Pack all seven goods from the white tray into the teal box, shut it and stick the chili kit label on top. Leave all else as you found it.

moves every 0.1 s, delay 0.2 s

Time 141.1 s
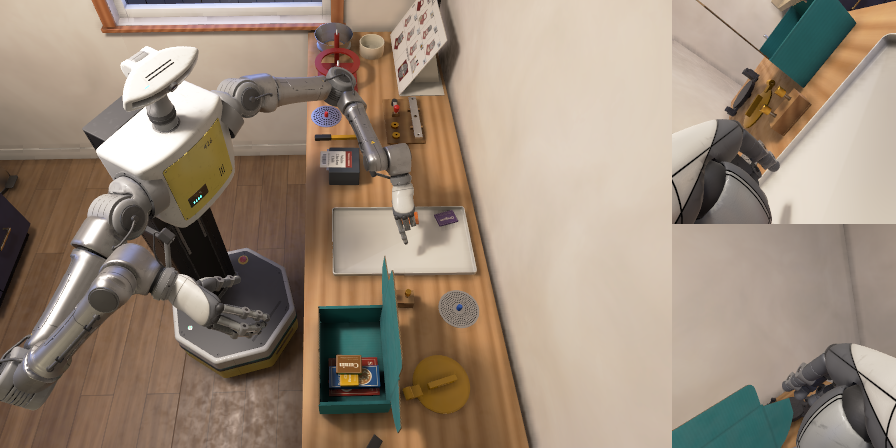C556 R455714349571562534552486416104t509490633i525612635m507613635r489613631e344735316 L556816460526596486503513599073t509510633i516388634m507453580r489456571e500762566

hold
hold
L499499500
hold
L499499499
L498500498
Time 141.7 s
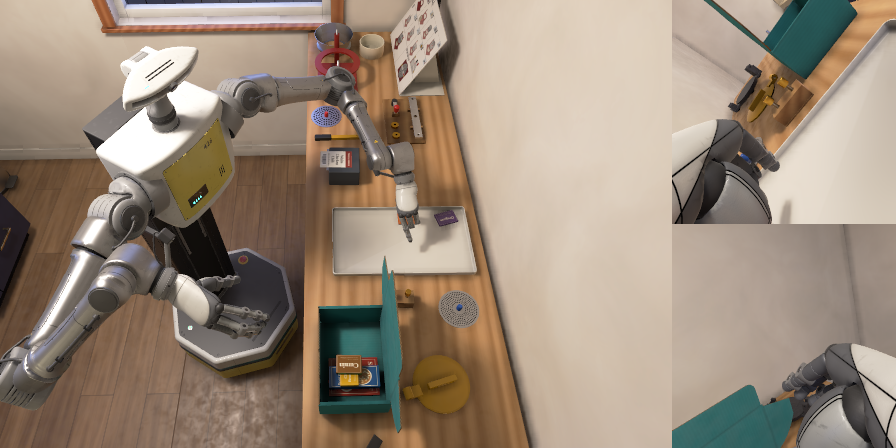C556 R455714349571562534552486416104t509490633i525612635m507613635r489613631e344735316 L559817462527595486502514599073t509510633i516388634m507453580r489456571e499762566

hold
L499499500
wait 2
L499501501
L499509500
L499517500
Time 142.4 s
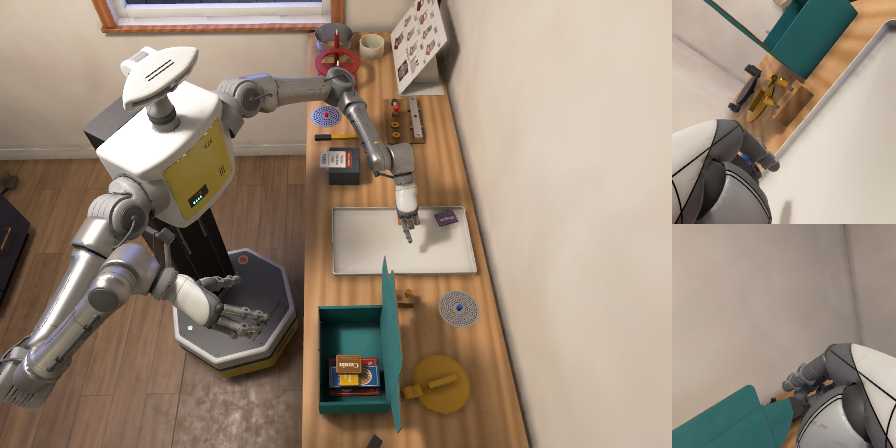C556 R455714349571562534552486416104t509490633i525612635m507613635r489613631e344735316 L559817461527595486502514599073t509510633i516388634m507453580r489456571e499762566

L498520500
L498518500
L499510495
L499502490
L500501487
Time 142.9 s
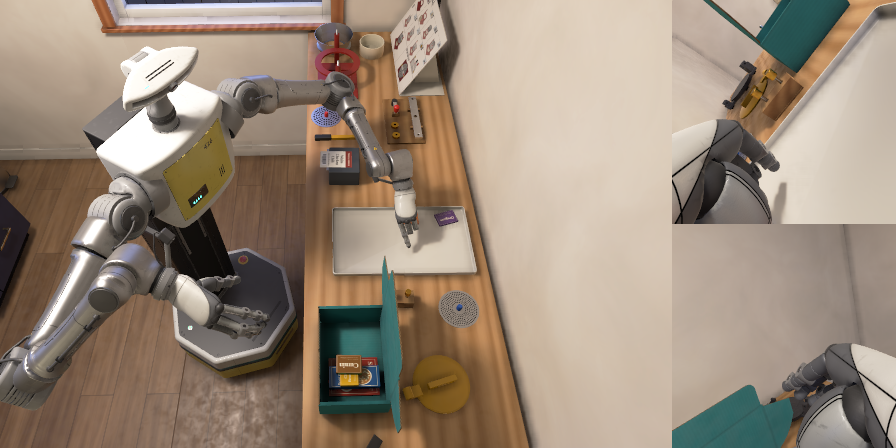C556 R455714349571562534552486416104t509490633i525612635m507613635r489613631e344735316 L558825461527595486502513599073t509510633i516388634m507453580r489456571e498766564

L500501486
L500501486
L499500487t500496501
L498500487
L499500488t500495501
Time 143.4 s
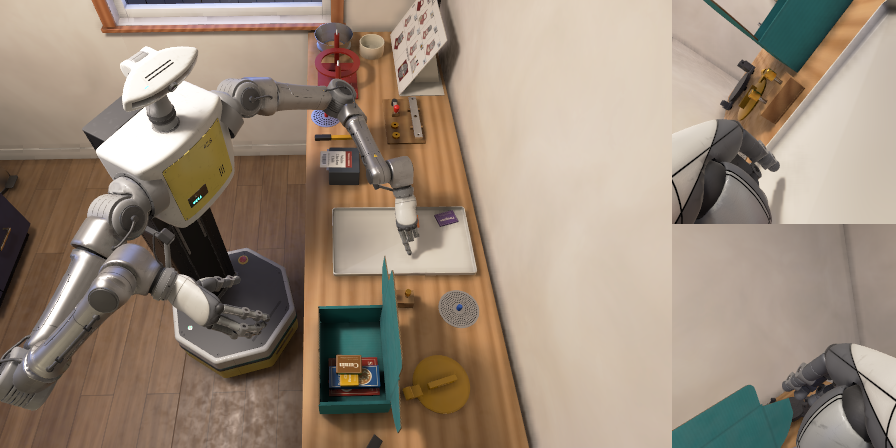C556 R455714349571562534552486416104t509490633i525612635m507613635r489613631e344735316 L559825455528595487502513599076t508513632i516388634m507453580r489456571e500770559

L499501493
L499501498
Lt500495502
hold
Lt501494502i500502501
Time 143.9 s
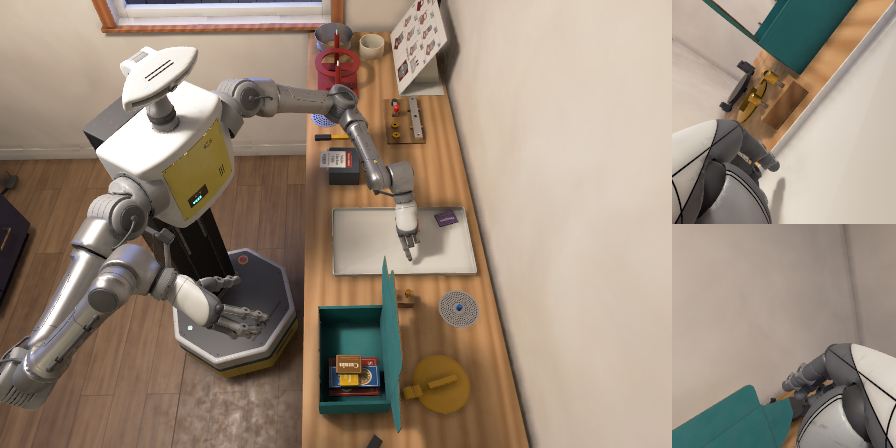C556 R455714349571562534552486416104t509490633i525612635m507613635r489613631e344735316 L559825450528595487502513599075t509512632i516388634m507453580r489456571e501772555

L500495502499499501500t501491501i500508501
L500485504500499502500t502489501i500511501
L501482509501500505500t502489500i500510500
L502488516502500508500t501491500i500505499
L503494520503499510500t502490497i500505499
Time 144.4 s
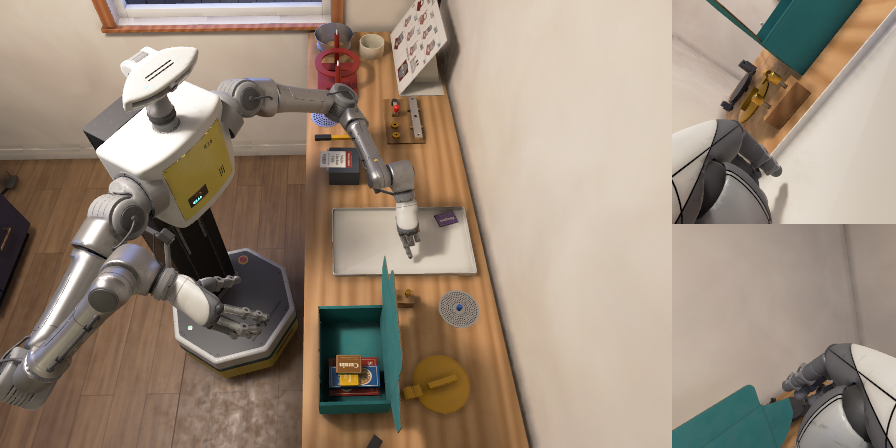C556 R455714349571562534552486416104t509490633i525612635m507613635r489613631e344735316 L559823450527596488501512599062t510502634i516396637m507453580r489456571e502770556

L503497521504499511500t502490493i500508496
L503498521505500511500t503489490i500510493
L503498521505500511500t502492491i500510490
L503498519504500510500t501496495i500504495
L503497517503499509500t500498498i500504495
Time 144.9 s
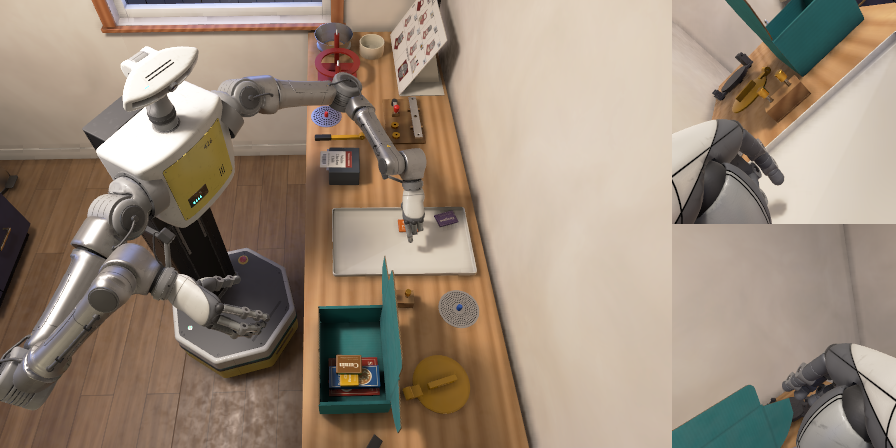C556 R455714349571562534552486416104t509490633i525612635m507613635r489613631e344735316 L560820460510599494499506600038t513486628i516410632m507453580r489456571e505761558

L501498512502499506500i500503497
Lt500499500
Lt499499502i500502500
L500499500501500500500t500501501i500501500
Lt500500501
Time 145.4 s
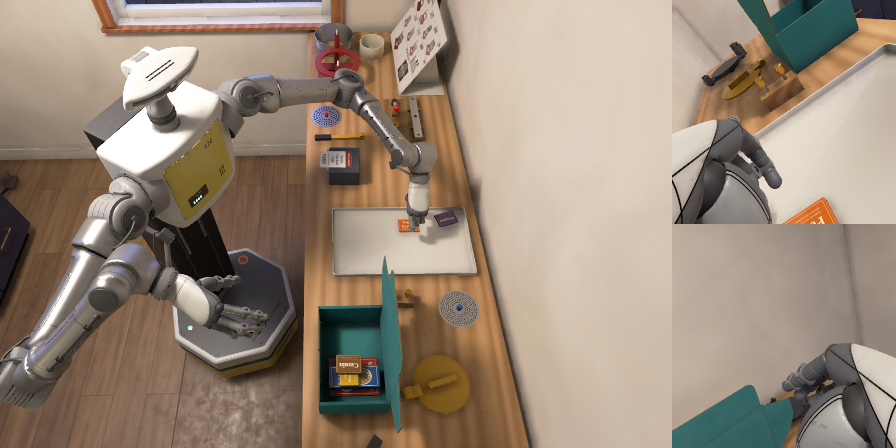C556 R455714349571562534552486416104t509490633i525612635m507613635r489613631e344735316 L560820468497600499498501600030t514481622i516418623m507453580r489456571e507758558

Lt500497499i500503499m500500499
L499506504t500497500i500502500
L498516508t500501502i500498503
L498522508t499506504i500493505m500500501
L499522505t499505502i500492504
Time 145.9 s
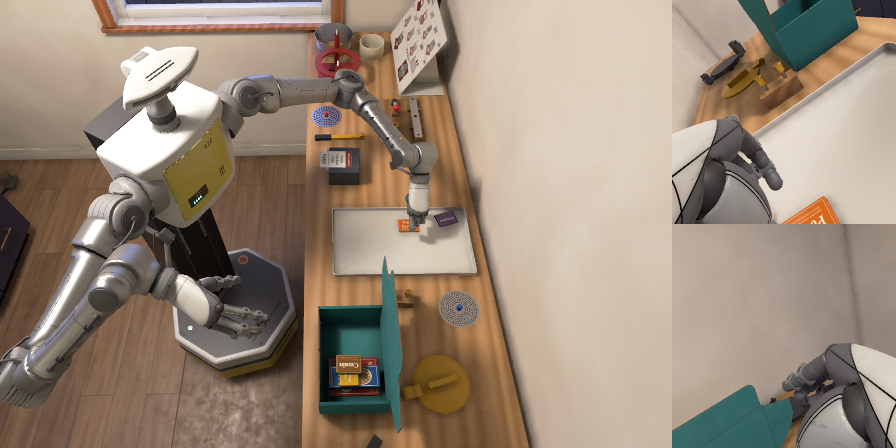C556 R455714349571562534552486416104t509490633i525612635m507613635r489613631e344735316 L561821468496600500498500600027t515480623i517421623m507453579r489456571e507758558

L499515501
Lt500502501
hold
L499500501t500501500
Lt500502500
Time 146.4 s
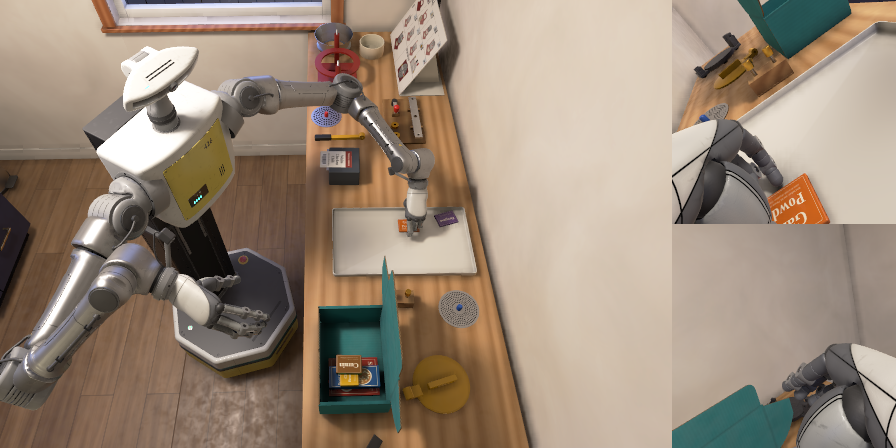C556 R455714349571562534552486416104t509490633i525612635m507613635r489613631e344735316 L560829470496600499498501600036t514485626i517413628m507453580r489456571e505762558

Lt501499497i500503498
Lt501496495i500506495
Lt501496496
Li500504498
Li500504500
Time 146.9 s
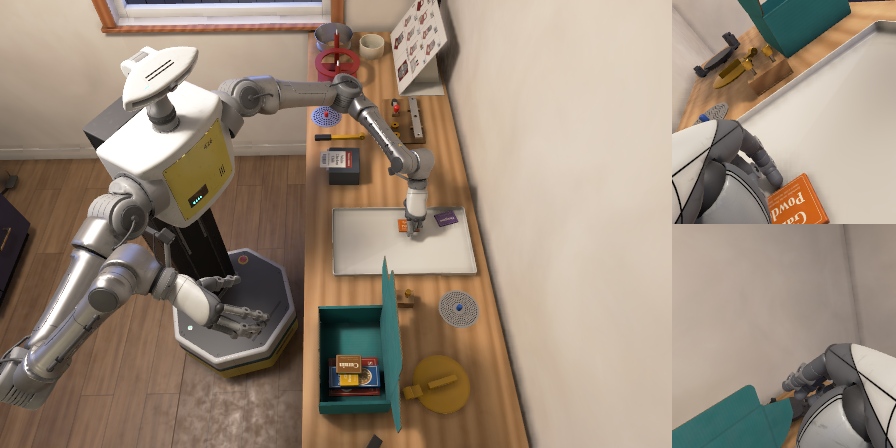C556 R455714349571562534552486416104t509490633i525612635m507613635r489613631e344735316 L560830470496600500498500600033t514483624i517416626m507453580r489456571e505762558

Lt500499500i500505500
Lt500498500i500505500
Lt501496500i501505500
Lt500499500i500501499
Lt500496500i501504499m500500498r500500499
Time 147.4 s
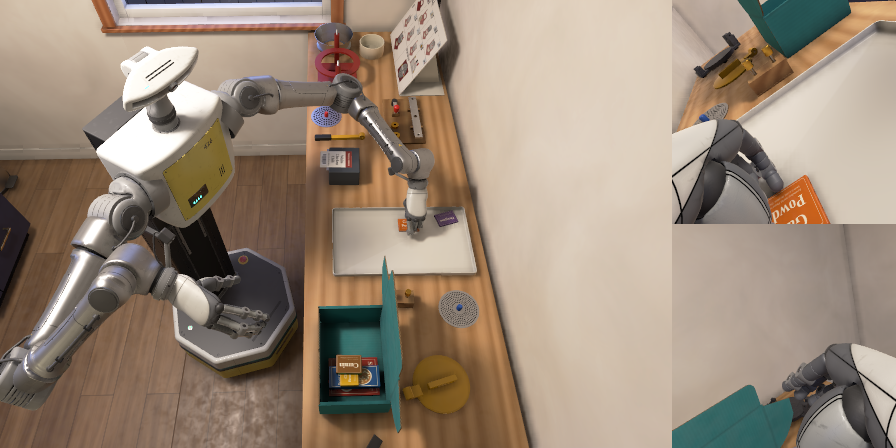C556 R455714349571562534552486416104t509490633i525612635m507613635r489613631e344735316 L560829470497600499498501600027t515481622i517422624m507453580r489456571e505762558

Lt500495499i501505498m500500496r500500497
Lt500493499i501507498
Lt501492499i501508498m500500497r500500497
Lt501491499i501509498m500500497r500500497
Lt500491499m500500497r500500497
L499497501t500491498m500500497r500499497
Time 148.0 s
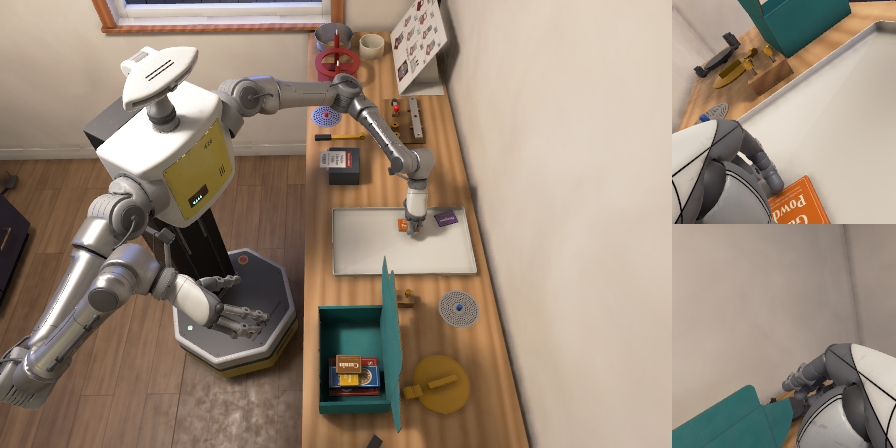C556 R455714349571562534552486416104t509490633i525612635m507613635r489613631e344735316 L560829470497600499498500600027t515481622i517423623m507453576r489456567e505762558

L499488501t500491498m500500497r500499497
L498475499
L493463495t500492498m500500497r500499497
L485459489499501499500
L474467479498502498500t500492498m500499497r500499498
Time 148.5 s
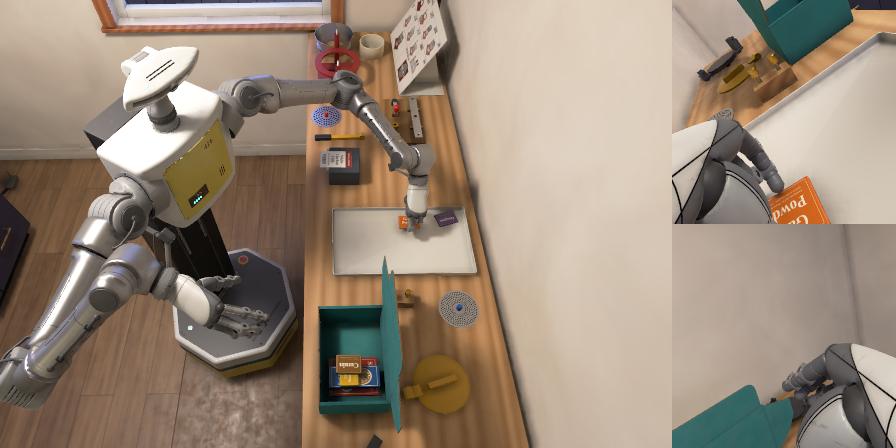C556 R455714349571562534552486416104t509490633i525612635m507613635r489613631e344735316 L560823470497600499497501600026t515480622i517423624m507453571r489455563e506760559

L464479471498502497500
L460485467498502497500
L459487467498502497500
L460487466498502497500
L461487465498502498500
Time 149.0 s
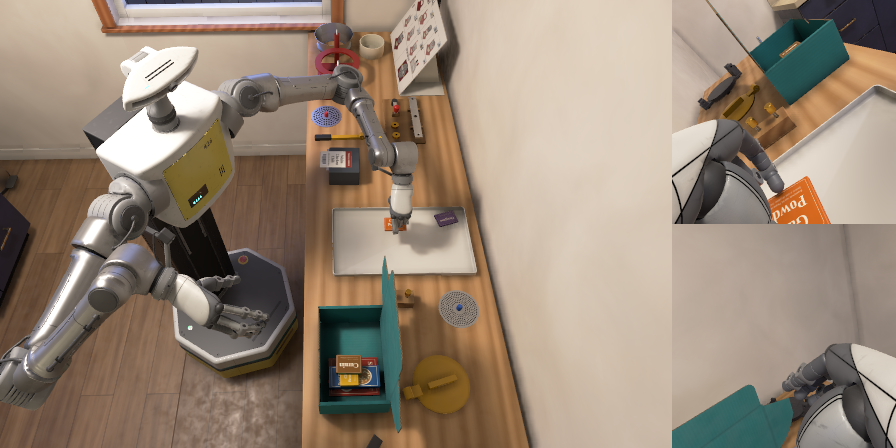C556 R455714349571562534552486416104t509490633i525612635m507613635r489613631e344735316 L544809456502600497501503600027t515481622i517423624m507452568r489454561e506756561

L463487463498502498500
L466488461498502498500
L469489458
L473490456499501499500
L476491453
